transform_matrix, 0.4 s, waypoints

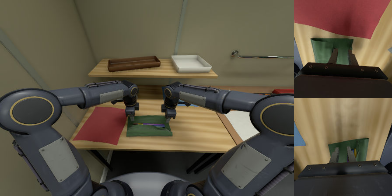R 420 -125 47, 0 0 -100, -100 0 0, 25. L 438 90 43, 0 0 -100, 100 0 0, 31. Base. Head 0 42. Camera 56 0 550, 74 0 -67, 0 -100 0
right matrix: 0.002 -1.000 0.004 0.420 -1.000 -0.002 0.004 -0.125 -0.004 -0.005 -1.000 0.047; gripper: 0.025
left matrix: 0.002 1.000 0.000 0.438 1.000 -0.002 0.002 0.090 0.002 0.000 -1.000 0.043; gripper: 0.031
base: 0.000 0.000 0.000
head: -0.001 0.735

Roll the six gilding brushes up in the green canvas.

right matrix: 0.002 -1.000 0.004 0.372 -1.000 -0.002 0.003 -0.138 -0.003 -0.004 -1.000 0.048
left matrix: 0.002 1.000 0.000 0.393 1.000 -0.002 0.002 0.103 0.002 0.000 -1.000 0.039
head: -0.001 0.736
